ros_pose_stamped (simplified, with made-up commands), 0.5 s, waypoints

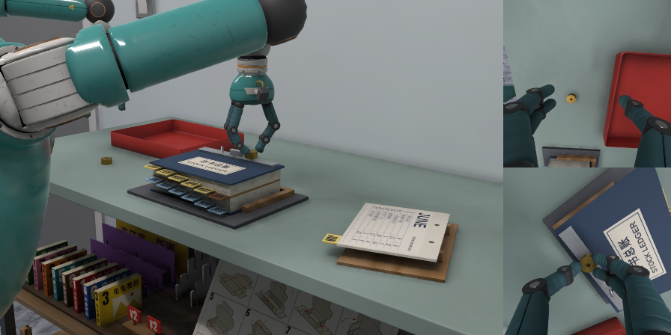R 550 -166 102, 0 0 -100, -87 49 0, 15, tips 0 -17 144, 12 16 146, -12 15 146. L 528 300 123, -1 1 -100, 100 2 -1, 94, tips 0 56 146, 12 -55 147, -12 -55 147. Base. Camera -365 -964 406, 72 63 -28, 66 -75 1
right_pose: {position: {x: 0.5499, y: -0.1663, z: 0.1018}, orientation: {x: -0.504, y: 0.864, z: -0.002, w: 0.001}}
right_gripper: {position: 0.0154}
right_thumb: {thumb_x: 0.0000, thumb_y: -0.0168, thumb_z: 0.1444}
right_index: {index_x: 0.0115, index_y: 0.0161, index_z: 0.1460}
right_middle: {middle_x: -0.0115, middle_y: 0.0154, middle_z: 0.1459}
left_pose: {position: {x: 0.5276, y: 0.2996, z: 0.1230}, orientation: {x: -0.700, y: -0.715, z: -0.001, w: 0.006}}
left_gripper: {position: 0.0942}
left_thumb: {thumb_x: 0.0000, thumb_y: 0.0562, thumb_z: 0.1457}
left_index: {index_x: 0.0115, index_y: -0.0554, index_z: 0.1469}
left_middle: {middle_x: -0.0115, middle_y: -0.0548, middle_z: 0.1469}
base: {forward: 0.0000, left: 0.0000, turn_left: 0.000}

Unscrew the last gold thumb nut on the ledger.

right_pose: {position: {x: 0.5498, y: -0.1651, z: 0.0984}, orientation: {x: -0.892, y: 0.452, z: -0.001, w: -0.002}}
right_gripper: {position: 0.0010}
right_thumb: {thumb_x: 0.0000, thumb_y: -0.0135, thumb_z: 0.1435}
right_index: {index_x: 0.0115, index_y: 0.0132, index_z: 0.1452}
right_middle: {middle_x: -0.0115, middle_y: 0.0140, middle_z: 0.1459}
left_pose: {position: {x: 0.5282, y: 0.2993, z: 0.1232}, orientation: {x: -0.700, y: -0.715, z: -0.001, w: 0.006}}
left_gripper: {position: 0.0952}
left_thumb: {thumb_x: 0.0000, thumb_y: 0.0565, thumb_z: 0.1457}
left_index: {index_x: 0.0115, index_y: -0.0558, index_z: 0.1468}
left_middle: {middle_x: -0.0115, middle_y: -0.0552, middle_z: 0.1468}
